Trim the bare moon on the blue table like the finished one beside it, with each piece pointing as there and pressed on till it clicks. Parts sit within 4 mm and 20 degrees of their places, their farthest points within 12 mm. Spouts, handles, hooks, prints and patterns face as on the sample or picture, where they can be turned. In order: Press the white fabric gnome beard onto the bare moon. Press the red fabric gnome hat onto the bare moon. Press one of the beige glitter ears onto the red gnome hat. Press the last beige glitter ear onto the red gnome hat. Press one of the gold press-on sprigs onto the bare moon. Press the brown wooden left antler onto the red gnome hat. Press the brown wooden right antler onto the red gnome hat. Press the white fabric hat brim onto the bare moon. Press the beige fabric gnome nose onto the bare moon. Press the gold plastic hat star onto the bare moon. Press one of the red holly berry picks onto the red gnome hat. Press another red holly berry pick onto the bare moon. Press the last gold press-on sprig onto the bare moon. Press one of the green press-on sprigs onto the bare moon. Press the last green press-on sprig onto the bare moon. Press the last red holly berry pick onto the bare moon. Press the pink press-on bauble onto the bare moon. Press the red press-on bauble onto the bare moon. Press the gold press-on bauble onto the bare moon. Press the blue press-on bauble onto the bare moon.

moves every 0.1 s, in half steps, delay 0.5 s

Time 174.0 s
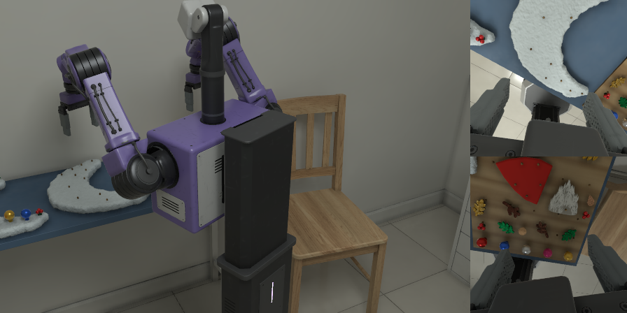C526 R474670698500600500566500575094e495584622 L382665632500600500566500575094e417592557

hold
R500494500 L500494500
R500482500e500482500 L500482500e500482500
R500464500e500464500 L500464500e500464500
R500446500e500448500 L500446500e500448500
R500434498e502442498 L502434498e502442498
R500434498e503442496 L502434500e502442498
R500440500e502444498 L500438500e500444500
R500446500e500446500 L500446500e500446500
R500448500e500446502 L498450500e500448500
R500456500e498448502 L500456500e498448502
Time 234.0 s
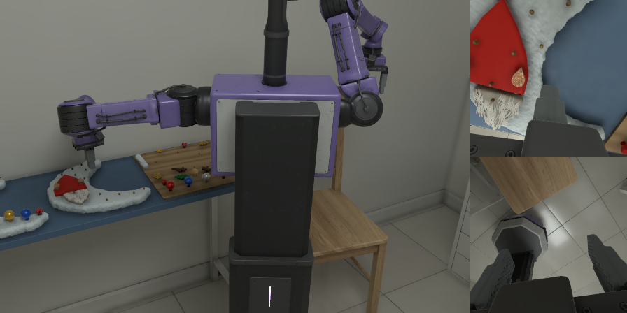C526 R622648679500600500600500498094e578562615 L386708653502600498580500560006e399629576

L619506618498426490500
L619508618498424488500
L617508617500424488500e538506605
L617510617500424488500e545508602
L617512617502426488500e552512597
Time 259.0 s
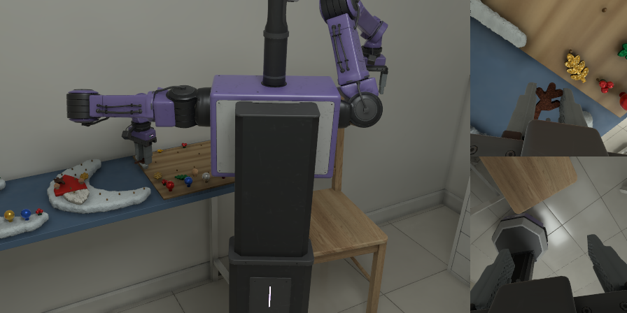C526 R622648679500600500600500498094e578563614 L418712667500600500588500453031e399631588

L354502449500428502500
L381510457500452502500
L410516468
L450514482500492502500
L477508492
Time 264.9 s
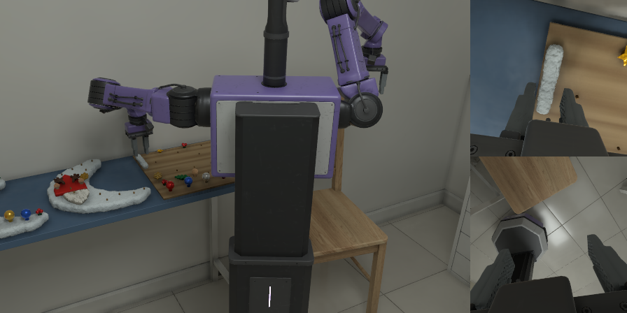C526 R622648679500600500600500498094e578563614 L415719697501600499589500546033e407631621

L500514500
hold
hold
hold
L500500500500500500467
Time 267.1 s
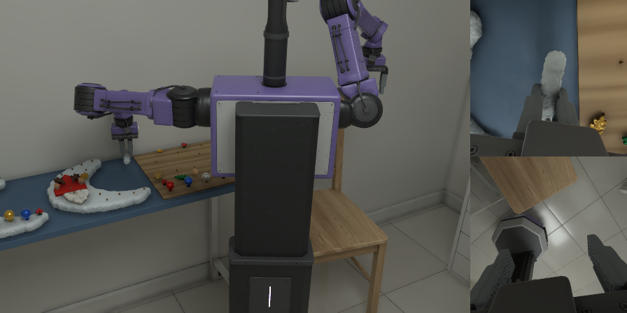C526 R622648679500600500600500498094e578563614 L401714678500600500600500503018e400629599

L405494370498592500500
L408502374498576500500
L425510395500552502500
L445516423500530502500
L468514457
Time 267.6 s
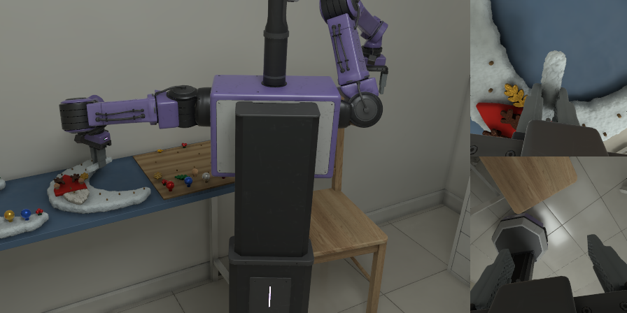C526 R622648679500600500600500498094e578563614 L382711652500600501575501434018e400631573

L485508479
hold
hold
hold
L500512500
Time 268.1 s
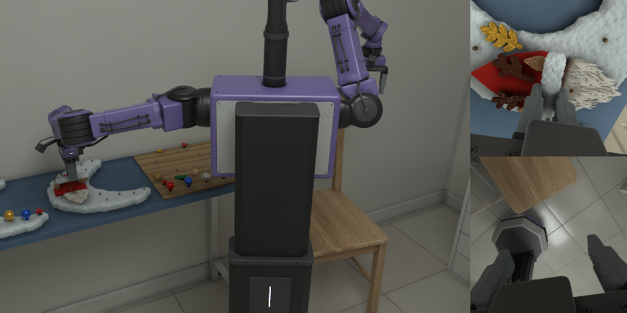C526 R622648679500600500600500498094e578563614 L367712632500600500546500411018e404633560

L500522500500500498500
L500530502
L500528500
L502522502
L502518500
hold
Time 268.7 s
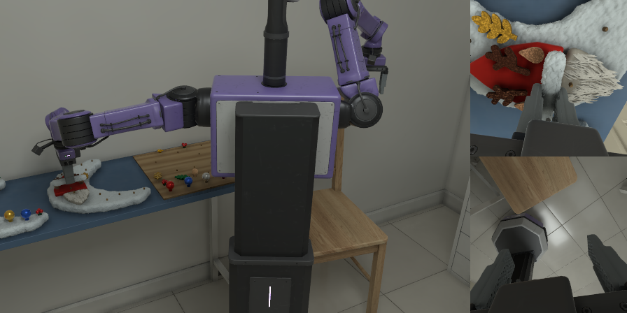C526 R622648679500600500600500498094e578563614 L366714631500600500545500411018e404633560

hold
hold
L500512500
L500522500
L500522500
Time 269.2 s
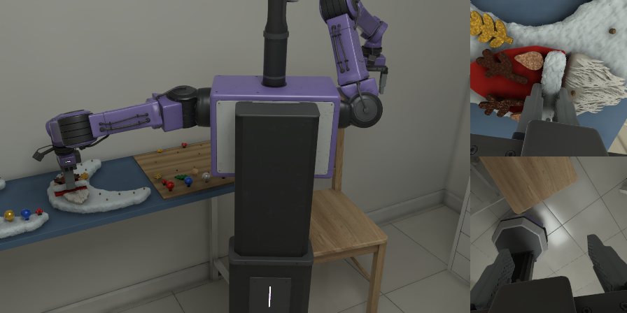C526 R622648679500600500600500498094e578563614 L366719631500600500545500411018e403634562

L500522500
hold
hold
hold
L500512500
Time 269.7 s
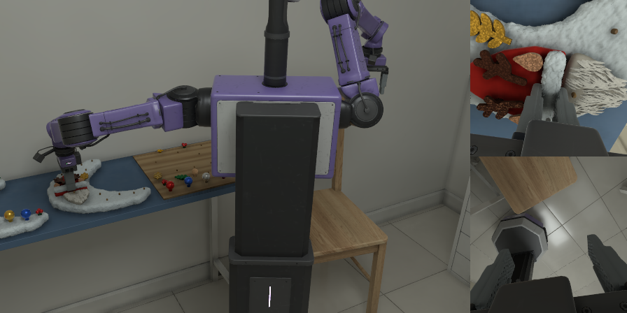C526 R622648679500600500600500498094e578563614 L366719631500600500545500411018e403634563

L500502500
L500500500
L500500500500500500510
L500500500500500500509
L500496500
L500476500
L508456503
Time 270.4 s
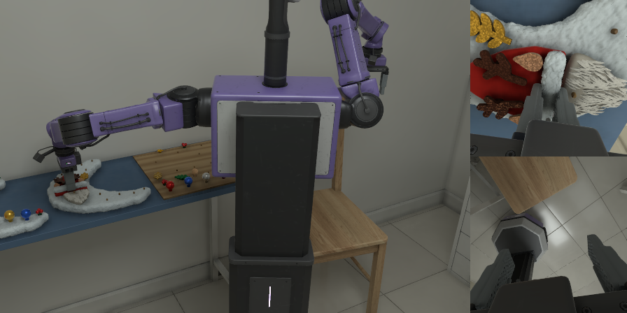C526 R622648679500600500600500498094e578563614 L366719631500600500545500411018e403634562

L542446517500498500500e507496481
L586450534500494500500e507496483
L624464550500490500500
L643478557500486498507
L651492560498484498500
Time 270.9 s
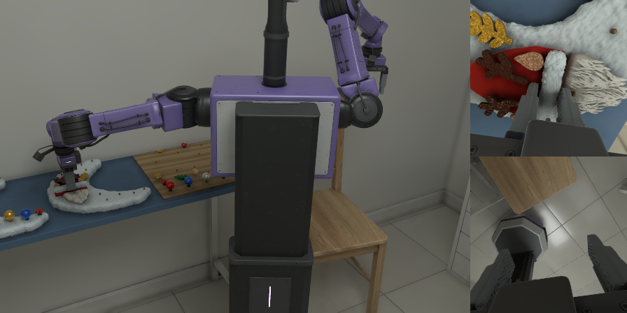C526 R622648679500600500600500498094e578563614 L366716631500600500545500411027e403633561

L652498562498484498500
L655504560498482498500
L655504560500482498500
L655506560500480498500
L655508560500480498500
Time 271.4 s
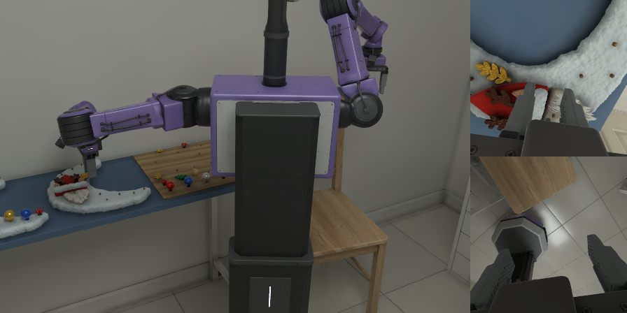C526 R622648679500600500600500498094e578563614 L389709640500600500552500414034e403631561

L655510560500480498500
L653512560500480498500
L653514560500482500500
L651516560500484500500
L649518559500486500500
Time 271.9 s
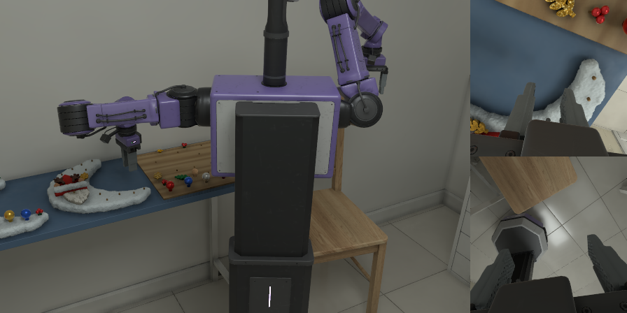C526 R622648679500600500600500498094e578563614 L421710653500600500563500422034e399630576

L639522556502488498500
L616524546
L586526534e539510585
L548518520e527514549
L521510509
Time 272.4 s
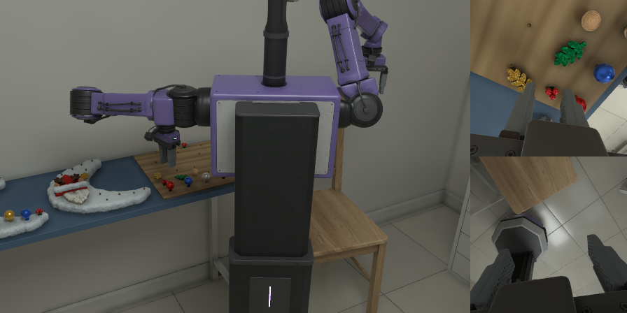C526 R622648679500600500600500498094e578563614 L453713665500600499572500431034e401630606

hold
hold
L500500500500500500500
hold
hold
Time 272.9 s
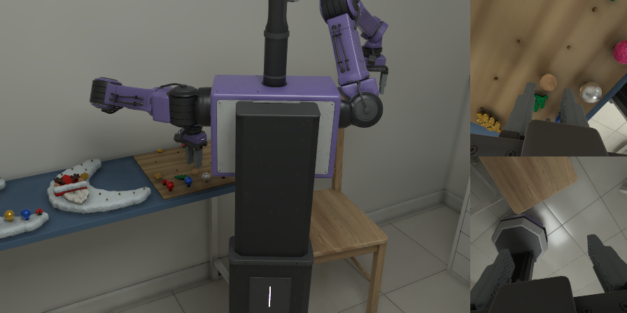C526 R622649679500600500600500498094e578563614 L470718672500600500574500433034e408631623

L498514500
L496528499500498502500
L496540499
L498544500
L500536500500500500500
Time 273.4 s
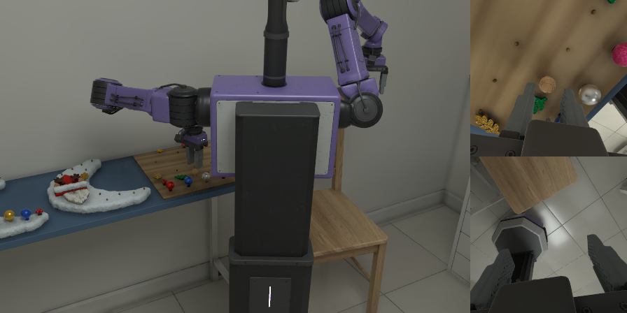C526 R622648679500600500600500498094e578563614 L470718672501600500574500433034e408632623

L500526498
L500514500
hold
hold
L500500500
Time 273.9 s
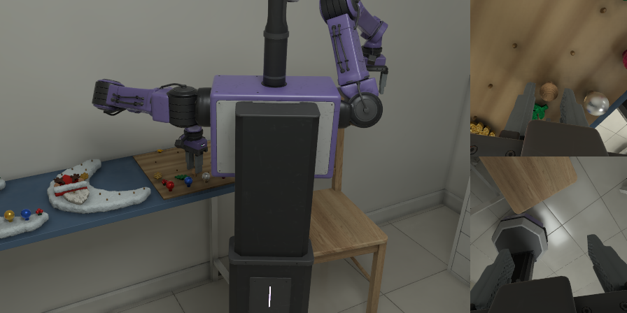C526 R622648679500600500600500498094e578563614 L469725672500600500575500434034e410634625

L500500500500500500466
hold
hold
hold
hold
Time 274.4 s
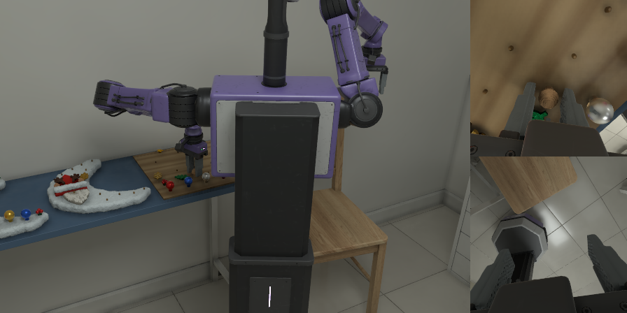C526 R622648679500600500600500498094e578563614 L469727672500600500575500434034e410634626

hold
L500476500
L494454497
L462438482500490500500
L423440462500478500500
L387450444500466500500
L367462433498458500500
L359472430498450500500
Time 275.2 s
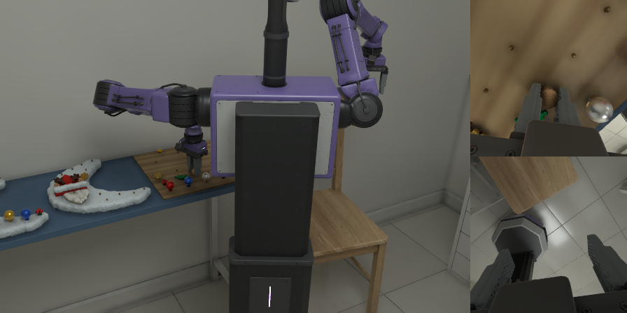C526 R622648679500600500600500498094e578563614 L469724672500600500575500433021e410633625

L355478429498444500500
L355482429500440502500e496502346
L353484427498436502500e508496356
L353486427498434502500
L352488426498434502500
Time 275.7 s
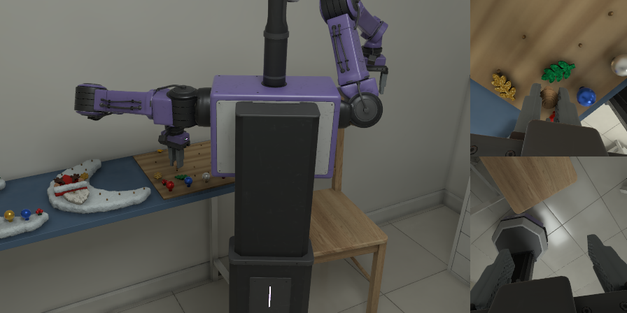C526 R622648679500600500600500498094e578563614 L448713662501600500588499452021e400630599

L353490429500436502500
L351492428500438502500
L353494429500442502500
L353498427500448500500
L357500429500456500500
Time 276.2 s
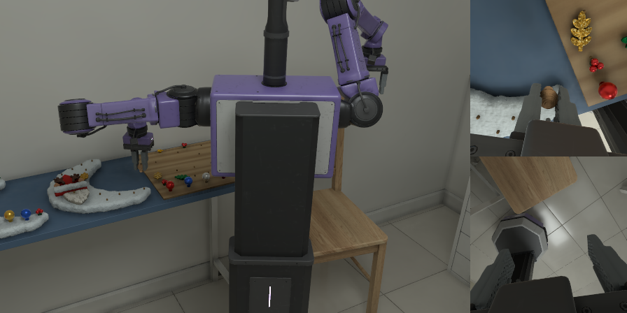C526 R622648679500600500600500498094e578563614 L418710647501600500600499495021e401630569

L364504434500464502500
L389510446500476502500e505510491
L419514459e503512496
L453514477e500514502
hold
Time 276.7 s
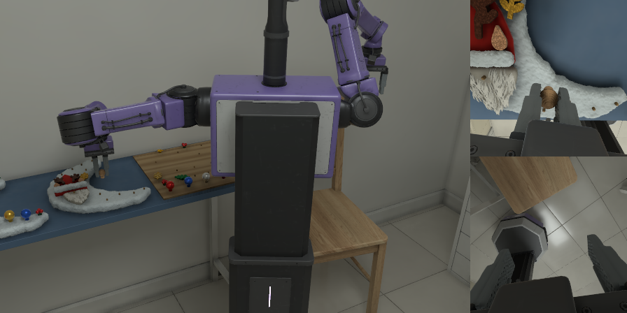C526 R622648679500600500600500498094e578563614 L387709632501600500594499535021e406629554

hold
hold
hold
L502510500500498500500
L502522500
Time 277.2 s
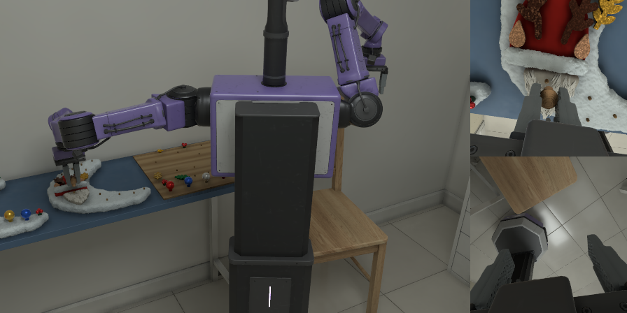C526 R622648679500600500600500498094e578563614 L371711624500600500589500545021e407631553

L502528500
L502528502
L500522500
L500518500
hold
L500508500
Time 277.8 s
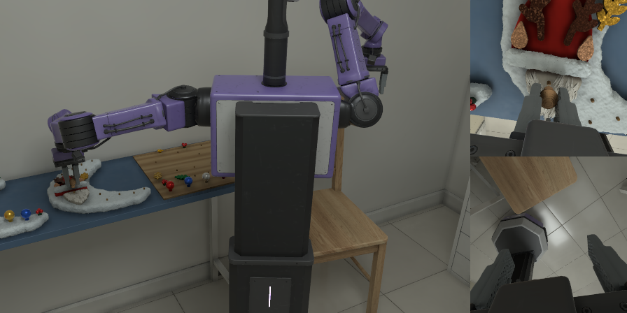C526 R622648679500600500600500498094e578563614 L371713625500600500589500546021e407632554

hold
hold
hold
L500512500
L500520500
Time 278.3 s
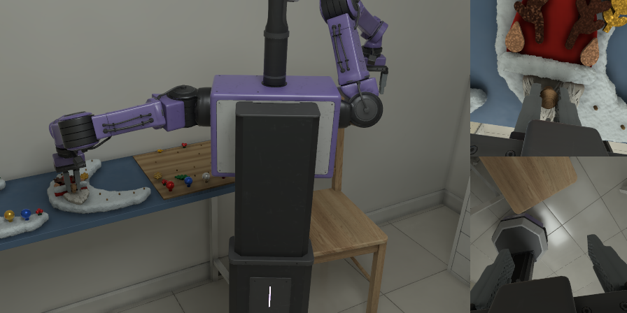C526 R622648679500600500600500498094e578563614 L371717625500600500589500546021e406632555

L500522500
L500522500
hold
hold
L500510500
L500502500
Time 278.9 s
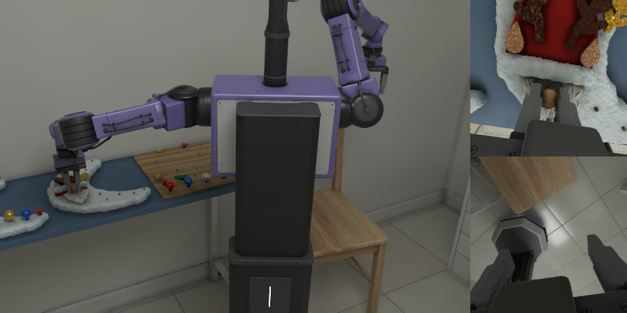C526 R622648679500600500600500498094e578563614 L371718625500600501589500546021e406632555

L500500500
L500498500498500500510
L500498502500500500509
hold
L500500502500500500500
hold
